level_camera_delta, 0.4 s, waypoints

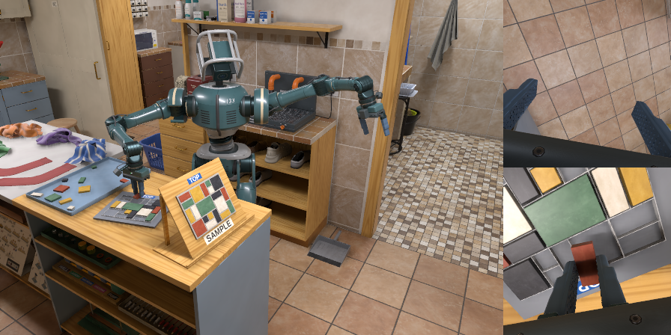R -497 837 1471, 0 100 0, -89 0 45, 23. L 520 573 1515, 34 93 -14, 43 -28 -86, 110. Base. Camera 1756, 0 44 90, 100 0 0

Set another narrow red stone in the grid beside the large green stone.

R524508490500476500496 L500500500 B500500500
